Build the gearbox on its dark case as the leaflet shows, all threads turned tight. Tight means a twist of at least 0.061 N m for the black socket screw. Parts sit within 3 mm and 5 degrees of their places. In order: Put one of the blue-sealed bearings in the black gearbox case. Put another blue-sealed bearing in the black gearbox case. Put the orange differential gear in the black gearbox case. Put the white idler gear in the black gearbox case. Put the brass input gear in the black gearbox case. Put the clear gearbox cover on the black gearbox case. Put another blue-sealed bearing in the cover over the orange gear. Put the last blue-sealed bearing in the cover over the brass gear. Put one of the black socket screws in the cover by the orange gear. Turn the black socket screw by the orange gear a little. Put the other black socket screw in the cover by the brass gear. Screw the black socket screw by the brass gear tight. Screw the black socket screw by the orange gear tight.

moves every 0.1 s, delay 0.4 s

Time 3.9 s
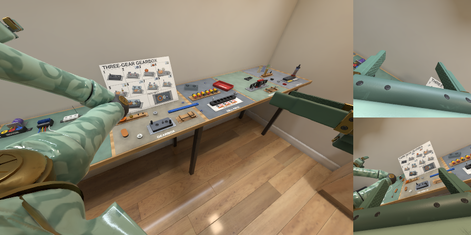C541 R552530298443507582580527553110e609585219 L382510342439506579574471560110e447562333 E533541

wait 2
R501500499499500501500
R503501498498499503500
R505501497497499505500e502501493
R506502496496499506500e504501490 L500499499
R508502495495498508500e505502487
R511503494494498511500e504502484
R513502493493498512500e505502482
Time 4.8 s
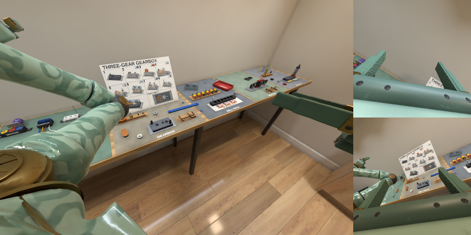C541 R553531297442507581579531553110e609585218 L382510342439506579574471560110e447563333 E533541

R515501491493498514500e505502480
R517499490492498517500e505502477
R519498488491498519500e505501475
R521496487491497521500e505500473
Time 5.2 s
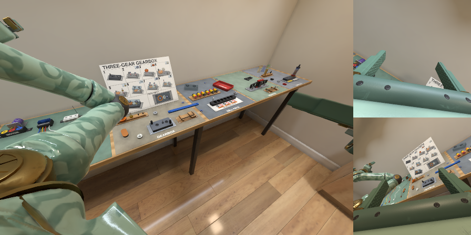C541 R557532295439505579572545552110e611586213 L382510342439506579574471560110e447563333 E533541

R524494486492497522500e504500472
R527490485492498524500e504499470
R528487483493498526500e502499470
R531484482494499528500e500499469
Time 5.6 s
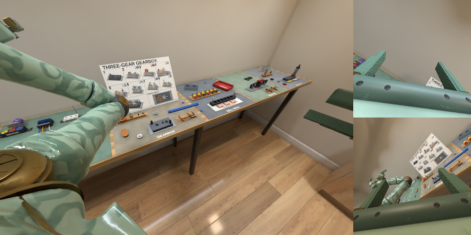C541 R564532291436499577556568547110e613586204 L382510342439506579574471560110e447563333 E533541

R533481481496499529500e498500470
R536480480498500530500e496501470
R540479480500501531500e494502471
R544480479502502531500e492503471
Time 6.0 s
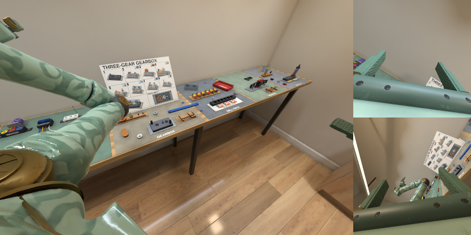C541 R576527284437484576525588540110e615586191 L382510342439506579574471560110e447563333 E533541

R548483477503504532500e490504471
R552487476502506533500e487505471
R556493476501508533500e486504472
R558499476501509532500e485503472
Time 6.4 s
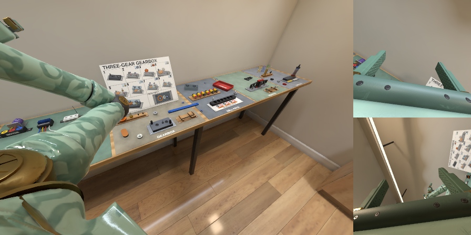C541 R592519276450460577485591538110e613586178 L382510342439506579574471560110e447563333 E533541

R560507475499510532500e485501471
R558513475497510532500e485498471
R556520475495510532500e485495471
R551526476493509531500
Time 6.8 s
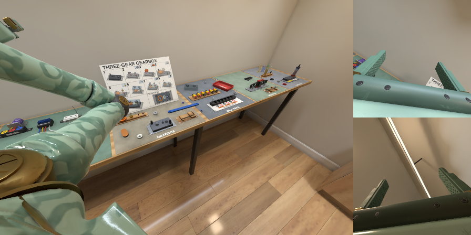C541 R615515265482441579448574543110e608586165 L382510342439506579574471560110e447562333 E533541

R545531476491508530500
R539535477489508529500e486488474
R534539476487509527500e487487477
R531546473481511522500e486486477
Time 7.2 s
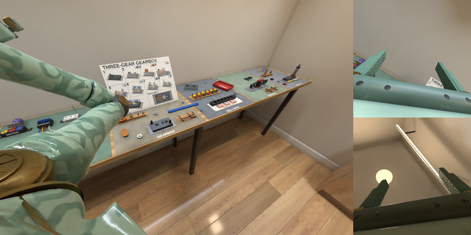C541 R639521255520446582426547548110e602585153 L382510342439506579574471560110e447562333 E533541

R533551465472514513500e486484477
R534555454460516502500e486485480
R534551445452515491500e487488483
R533544438448512484500e489491487
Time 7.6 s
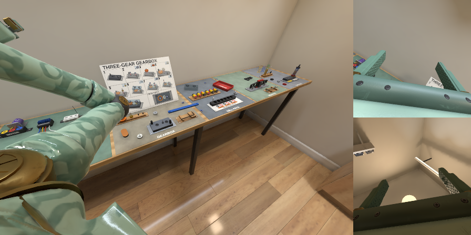C541 R655537245547474585418523552110e597579141 L382510342439506579574471560110e447563333 E533541

R530537433447508482500e490494490
R526531429447505483500e490496492
R521525427448502486500e491498494
R515520427450500491500e492497494
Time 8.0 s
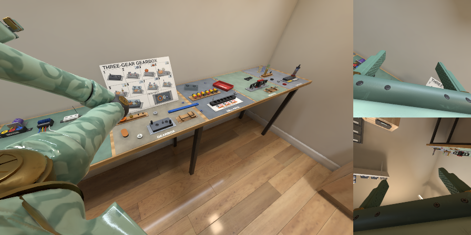C541 R669559225566521572431556546110e591572132 L382510342439506579574471560110e447563333 E533541

R510517429452499495500e492497494
R506513431455498498500e493498495
R502509434459497500500e493497495
R498507438462497503500e493497495
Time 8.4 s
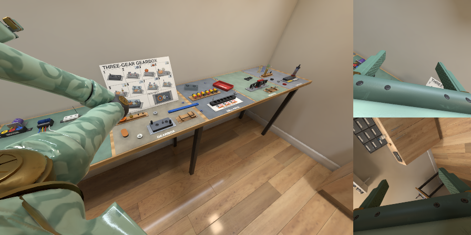C541 R679571195577549541449586492110e586571129 L382510342439506579574471560110e447562334 E533541

R494504444466497505500e495498497
R492503448469497507500e495499497
R492501453473497508500e495499497
R491500459476497508500e495499497
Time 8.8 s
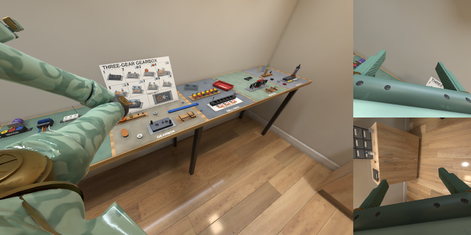C541 R681576167577564507452565441110e583569126 L382510342439506579574471560110e447563333 E533541

R491499466480497507500e497498498
R492498471484498507500e497499498
R493498477488498506500e498499499
R494499483491499505500e499498499
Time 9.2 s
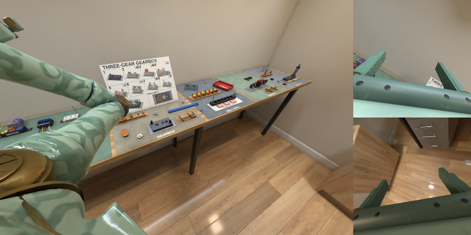C541 R677577146570570482451528418110e580569125 L382510342439506579574471560110e447563333 E533541

R496499489494499503500e498500499
R498500495
R499500498499500500500
hold
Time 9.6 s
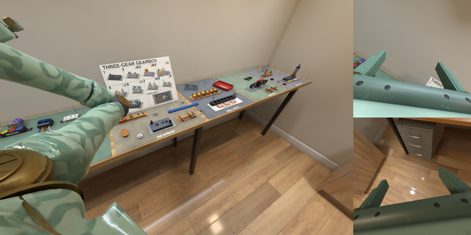C541 R674577134564571469453505412110e579568124 L382510342439506579574471560110e447563334 E533541

hold
hold
B501498502
B502495507
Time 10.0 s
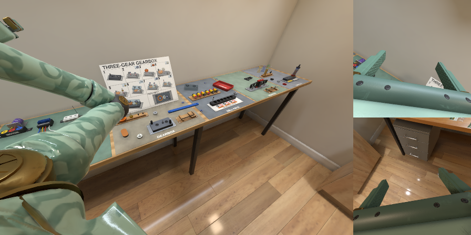C541 R673576132562571467453500412110e578568124 L382510342439506579574471560110e447563334 E533541

R501500500 B503492513
B505488519
B506484524
B508480529
B510477535
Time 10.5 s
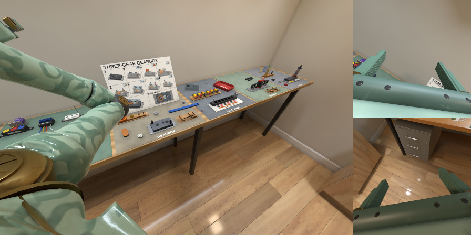C541 R673576132563571467453500412110e577568123 L382510342439506579574471560110e447562334 E533541

B511473540
B512470545
B514467549
B516465554
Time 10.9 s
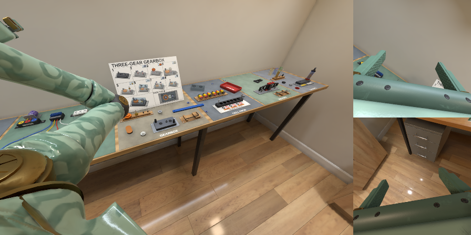C541 R673576132563571467453500412110e576568123 L382510342439506579574471560110e447563334 E533541

B517461559
B518459563
B519457566
B521454570
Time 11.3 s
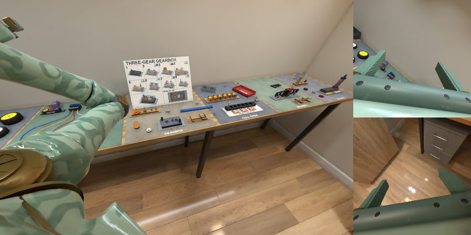C541 R673576132563571467453500412110e575568122 L382510342439506579574471560110e447563335 E533541

B522451574
B523450577
B524449578
B525447581
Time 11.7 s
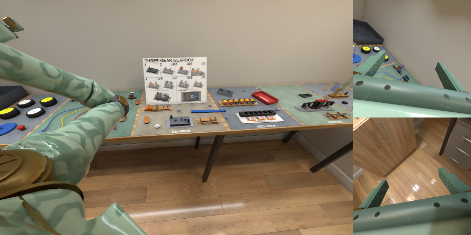C541 R673576132563571467453500412110e574568122 L382510342439506579574471560110e448563335 E533541

B525445584
B526444586
B527444586
B527443587
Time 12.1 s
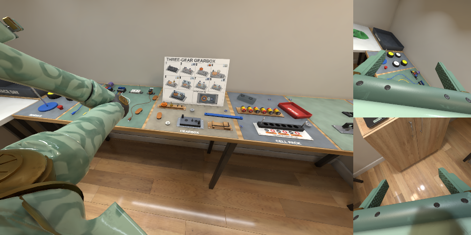C541 R673576132563571467453500412110e573568122 L382510342439506579574471560110e448563335 E533541

B527443587
B527443588
B527443588
B526443587
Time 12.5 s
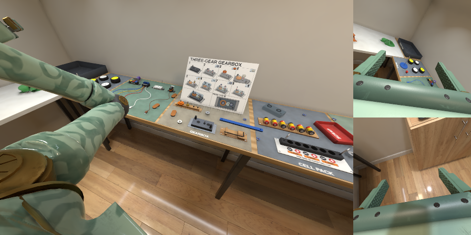C541 R673577132562571467453500412110e573568122 L382510342439506579574471560110e448562336 E533541

B526444586
B526445585
B525446583
B525447581
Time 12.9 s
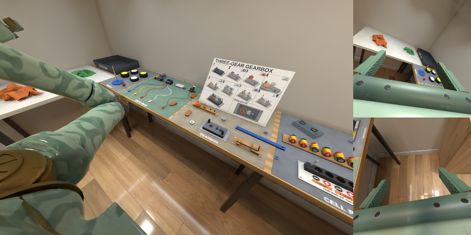C541 R673577132562571467453500412110e572568121 L382510342439506579574471560110e448562336 E533541

B524449578
B523450576
B522452574
B521454571
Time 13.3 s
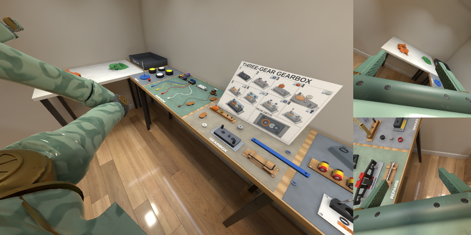C541 R673577132562571467453500412110e573568122 L382510342439506579574471560110e447562335 E533541

B519457566
B518459563
B517461559
B516464554
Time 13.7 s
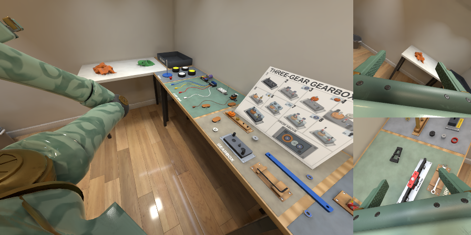C541 R673577132562571467453500412110e574568122 L382510342439506579574471560110e447562335 E533541

B514467550
B513470546
B511473540
B510476535
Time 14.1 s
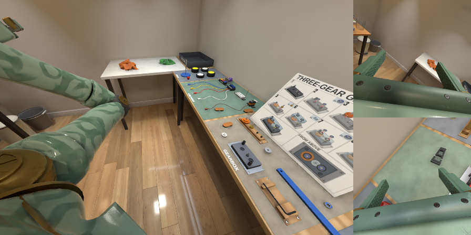C541 R673577132562571467453500412110e575568122 L382510342439506579574471560110e447562335 E533541

B508480530
B506484524
B505488518
B504491513
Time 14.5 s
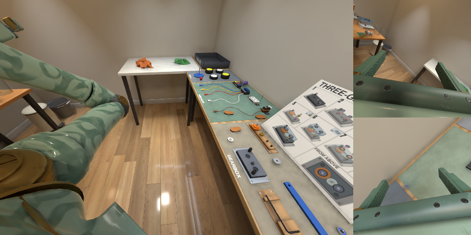C541 R673577132562571467453500412110e576568123 L382510342439506579574471560110e447562334 E533541

B502495508
hold
hold
hold
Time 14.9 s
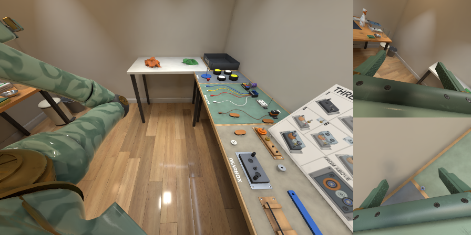C541 R673577132562571467453500412110e578568123 L382510342439506579574471560110e447563334 E533541

hold
hold
hold
hold
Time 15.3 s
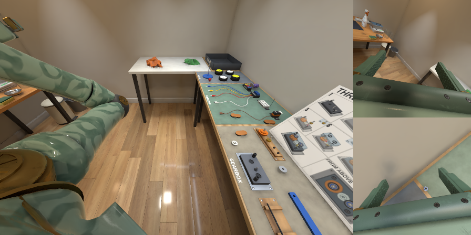C541 R673576132563571467453500412110e579568124 L382510342439506579574471560110e447563333 E533541

R500497500 L499497499
R500492499e499491497 L499492499e499493498
R499486499e499483496 L499486498e500488495
R499480499e500478495 L499480498e501484493
R499476499e501476495 L499475498e500480493
R500474500501500500500e502475496 L500473499e499477494
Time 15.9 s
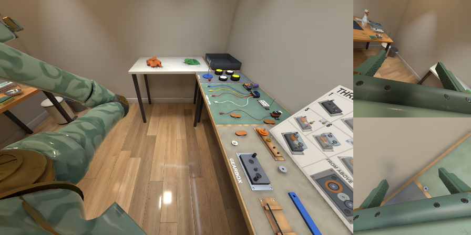C541 R673576132563571467453500412110e578568123 L382510342439506579574471560110e446562334 E533541

R500474500e502477496 L500475500e500478494
R500478499e501479497 L499479500501500500500e501482494
R500482500e501481497 L499481500e501485494
R500481500e501482498 L500481500e500484494
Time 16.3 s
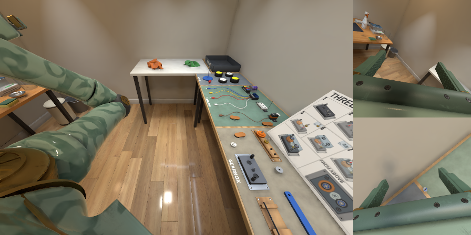C541 R675576135563571467453500412110e581567125 L383509344439506579574471560110e448563334 E533541

R500480500e501482498 L500480500e501483494
R500480500e501481498 L500480500e501482494
R500481500e501481498 L500481500e500483494
R500482500e501482498 L500482500e500485494
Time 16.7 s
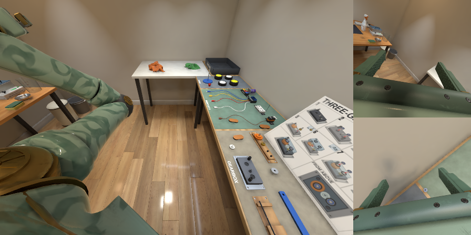C541 R677575138563571467453501412110e583566126 L385508347439506579574471560110e450563335 E533541

R500481500e501481498 L500481500e500484494
R499479500e501480498 L500480500e500482495
R499481500e501482499 L500481500e500483495
R500481501e502483500 L500481500e500483495
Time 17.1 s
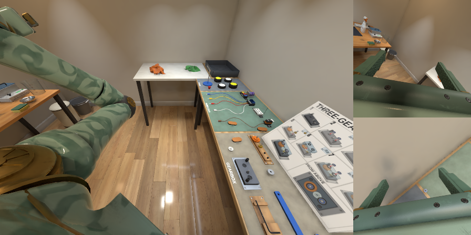C541 R679575141563571467453501412110e586567128 L387508350439506579574471560110e452564335 E533541

R501481501499500500500e502482500 L500481500499500500500e500483495
R500481500e501481499 L501481501e500484494
R500484500e500482499 L501484501e501488493
R500489500e500488500 L500490500e500493494
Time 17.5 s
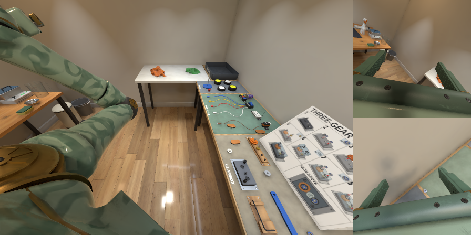C541 R680575143563571467453501412110e588567129 L389509352439506579574470560110e454566335 E533541

Re500497501 L500496500
R500499500 L500499501
hold
hold
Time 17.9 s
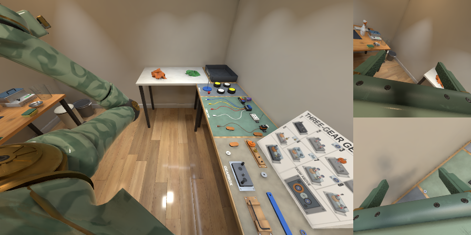C541 R681577145563570467453500412110e589568131 L390510355439506579574471560110e455568335 E533541

hold
E498500
E484502
E458505
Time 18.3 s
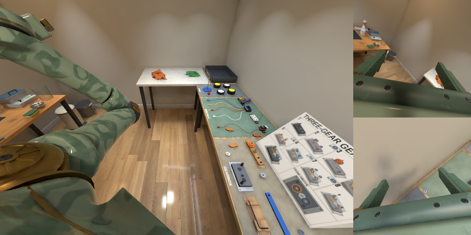C541 R682577146563571467453500412110e590569132 L390511355439507579574471560110e455569334 E533541

E424509
E392513
E368516
E356518
E355518
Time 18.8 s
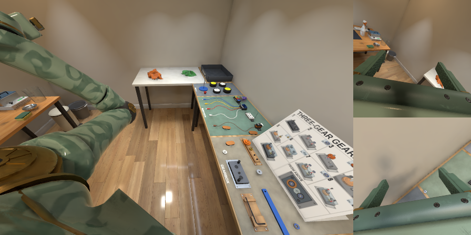C541 R686577156564571470458500409110e595569137 L383511349434506575571471565110e449569332 E530541

E368516
E393513
E427509
hold
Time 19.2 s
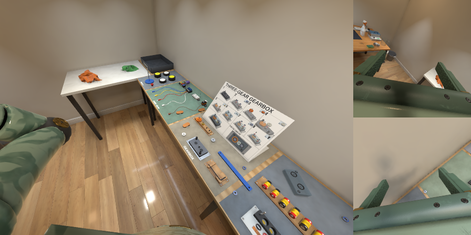C545 R697576256571571505507500400110e627568195 L339509278406506534531471591110e405568294 E501545

hold
hold
hold
hold
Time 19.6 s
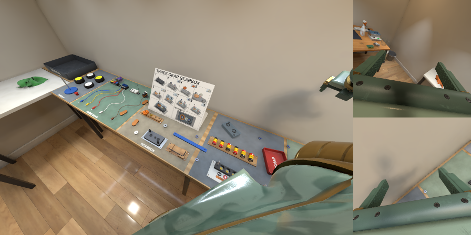C548 R660574347560571538554500416110e627567260 L335508195401506485484471594110e385566242 E472548

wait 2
R500507499500500500495
R501518497500500500485
R502533495
R503545494500501500490
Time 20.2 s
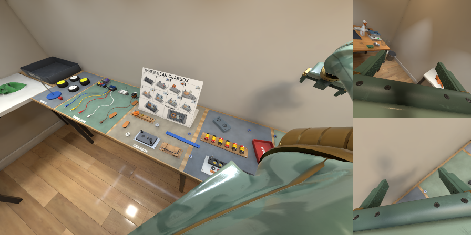C549 R653574356557571542559500419110e625566268 L337508186402506479478471593110e384566235 E469548

R503552494
R502555494500501500490
R502555494
R502553494500500501490
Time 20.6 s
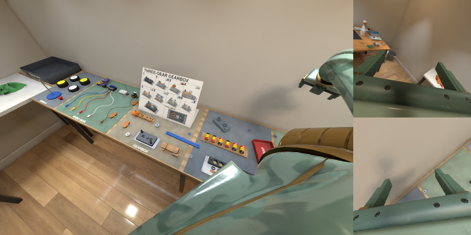C549 R653582355557570542559500419095e624569265 L337508186402506479478471593110e384566235 E469548

R502554493500500501500
R502555493500501500489
R503554494
R503554494501501500492
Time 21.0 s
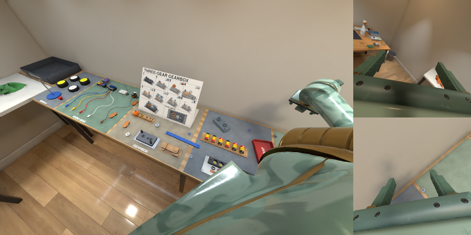C549 R654605353558570541558499418075e621576259 L337508186402506479478471593110e384566235 E469548

R502550494
R501546495500500501500
R501536497
R500524498
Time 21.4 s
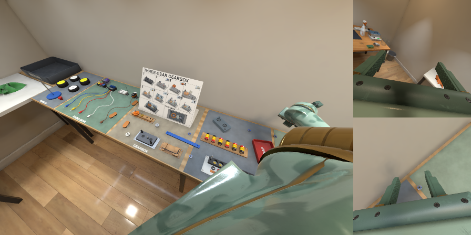C549 R655628351558571540557499418054e618581257 L337508186402506479478471593110e384566235 E469548

R500512499
hold
hold
hold
